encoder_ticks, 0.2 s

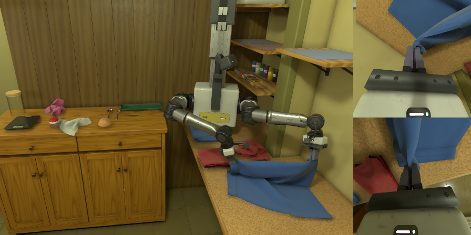R joints 101 5 -105 77 -64 63 -25, 543 107 129, -7 33 -94, 100 1 -7, 5. L joints 102 -12 88 78 91 87 65, 602 485 232, 25 7 -97, -72 -65 -23, 2. Torso joints 378. Base. Camera 1781 -28 891, -91 -13 -39, -15 99 2
3202,2108,856,2921,1324,2768,1760,5,3213,1913,3055,2935,3080,3038,2783,2,378,0,0,2048

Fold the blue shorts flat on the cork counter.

3202,2090,846,2893,1320,2786,1753,1,3200,1922,3061,2912,3096,3016,2834,2,378,0,0,2048
